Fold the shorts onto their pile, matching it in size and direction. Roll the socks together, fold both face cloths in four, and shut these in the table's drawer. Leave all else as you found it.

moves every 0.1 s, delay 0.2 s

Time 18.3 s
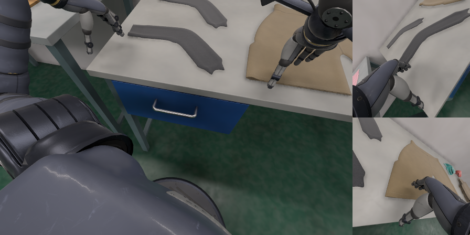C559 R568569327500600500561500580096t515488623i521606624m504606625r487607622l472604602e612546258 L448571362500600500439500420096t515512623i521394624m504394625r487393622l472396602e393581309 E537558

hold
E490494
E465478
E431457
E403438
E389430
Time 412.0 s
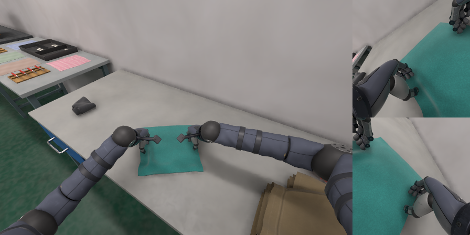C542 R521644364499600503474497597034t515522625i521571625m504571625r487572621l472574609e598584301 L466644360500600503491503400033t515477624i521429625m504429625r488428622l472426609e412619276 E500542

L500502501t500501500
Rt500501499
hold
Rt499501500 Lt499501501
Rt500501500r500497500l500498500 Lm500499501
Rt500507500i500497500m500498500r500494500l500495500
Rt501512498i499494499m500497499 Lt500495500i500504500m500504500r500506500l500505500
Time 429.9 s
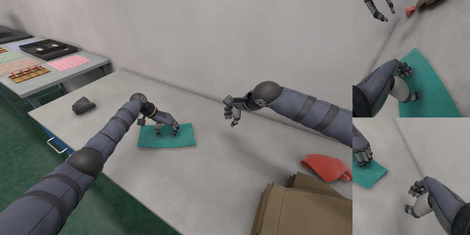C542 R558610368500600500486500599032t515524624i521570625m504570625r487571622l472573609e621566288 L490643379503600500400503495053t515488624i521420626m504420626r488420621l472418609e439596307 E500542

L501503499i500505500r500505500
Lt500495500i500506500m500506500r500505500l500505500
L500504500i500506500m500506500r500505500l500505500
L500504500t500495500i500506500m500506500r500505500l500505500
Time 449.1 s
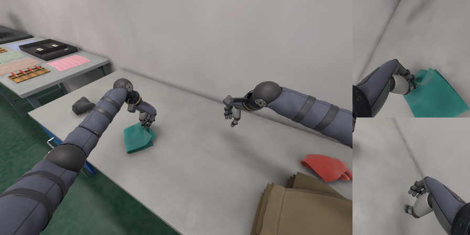C542 R559610368500600500486500599032t515524624i521570625m504570625r487571622l472573609e621566288 L466632382480598493408479466000t516465626i521450626m505450627r487453622l472451609e428592307 E500542

R501499499 L504498499501501499500
R503499498 L510497498501503498500
R506498498500499500500 L516496496501504497500
R509498497 L520495496501505496500
R510498496500499500500 L522494496501505495500
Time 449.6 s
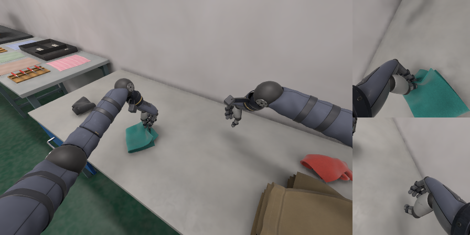C542 R559610368500600500486500599032t515524624i521570625m504570625r487571622l472573609e621566287 L468631381481598494407480468000t516465626i521450626m505450627r487453622l472451609e428592307 E500542

R509499496 L522494496501505495500
R510499496500499500500 L522495495501505495500
R511499496500498500500 L522495495501505496500
R512499495500498500500 L521495495501505496500
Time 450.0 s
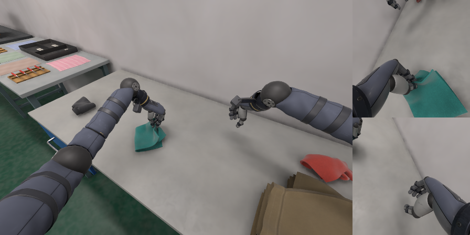C542 R564609366500600500484500599032t515524624i521570625m504570625r487571622l472573609e624565284 L479629380489599498404488476000t516465626i521450626m505450627r487453622l472451609e431593307 E500542

R512500495500498500500 L522495494500505496500e506499501
R513500495500498500500 L522496494500504496500
R513499495500498500500 L522496495501504496500
R514499494500498500500 L522497494501505496500
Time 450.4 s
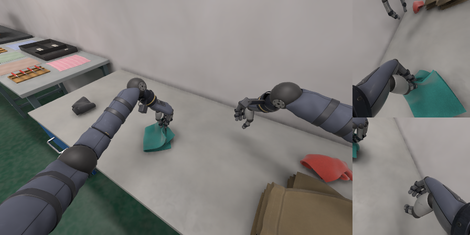C542 R569609364500600500481500598032t515524624i521570625m504570625r487571622l472573609e627565280 L489627377494600499402494483000t516465626i521450626m505450627r487453622l472451609e435594308 E500542

R514500494500497500500 L521496494500505496500
R515500494 L521495493500504496500
R516500493500498500500 L521494494501504495500
R515500492500497500500 L520492494501504494500
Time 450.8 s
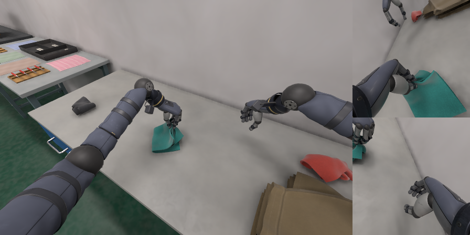C542 R574609362500600500478500597032t515524624i521570625m504570625r487571622l472573609e630564275 L498625375500600500401500489000t516465626i521450626m505450627r487453622l472451609e439594308 E500542

R514500493500497500500 L518489494500503494500
R511500494 L513490496500502496500
R508499496500499500500 L509492497500502497500
Li498512495
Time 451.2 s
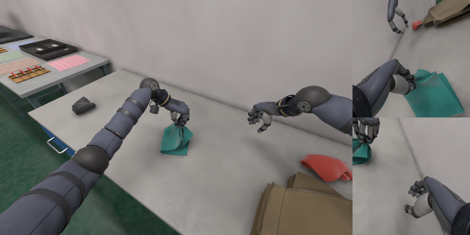C542 R581609359500600500474500597032t515524624i521570625m504570625r487571622l472573609e633563269 L507622373508600500400508495000t516465626i521450626m505450627r487453622l472451609e443595308 E500542

R501500500
hold
hold
L500500500
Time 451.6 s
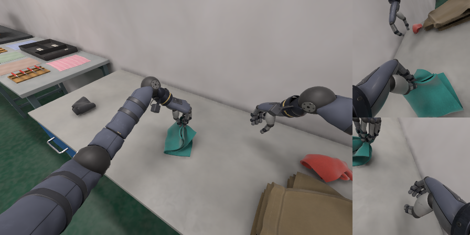C542 R584609358500600500473500596032t515524624i521570625m504570625r487571622l472573609e634563267 L510620372510599500401510497000t516464626i519449626m505450627r487453622l472451609e444594308 E500542

hold
hold
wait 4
R494499497501497499500t500498500i500502500m500502500r500502500l500502500
R487499494503493499500
